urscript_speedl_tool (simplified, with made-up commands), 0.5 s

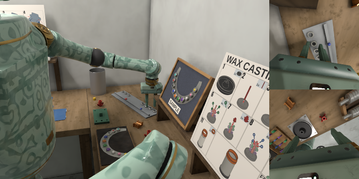R 35 432 252, 0 100 0, -6 0 -100, 110. L 92 535 1050, -1 100 -1, -100 -1 -7, 31. Base. Camera 1394, 0 39 92, 100 -1 0

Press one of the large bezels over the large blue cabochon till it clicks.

right: speedl(in_tool([0.000, 0.000, 0.000, 0.00, 0.00, 0.00]), a=5)
right: rq_move(0)
left: speedl(in_tool([-0.003, -0.001, 0.031, 0.00, 0.00, 0.00]), a=5)
left: rq_move(183)
set_base([0.000, 0.000, 0.000])
